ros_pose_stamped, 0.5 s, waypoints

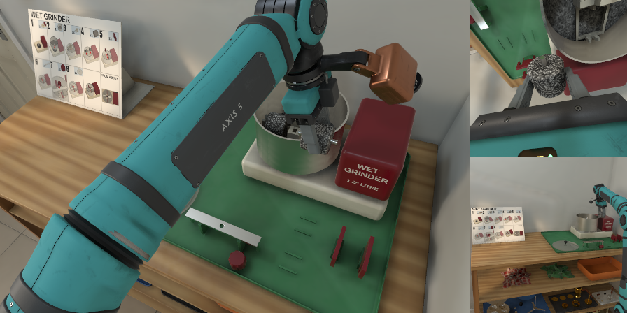R 763 30 242, 8 -27 -96, 97 26 1, 55. Base. Camera 383 -163 667, 43 50 -75, 67 -74 -10
pose: {position: {x: 0.7633, y: 0.0298, z: 0.2424}, orientation: {x: 0.603, y: 0.786, z: -0.083, w: 0.113}}
gripper: {position: 0.0552}
base: {forward: 0.0000, left: 0.0000, turn_left: 0.000}

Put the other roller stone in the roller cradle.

pose: {position: {x: 0.8632, y: 0.0770, z: 0.2195}, orientation: {x: 0.602, y: 0.786, z: -0.086, w: 0.112}}
gripper: {position: 0.0454}
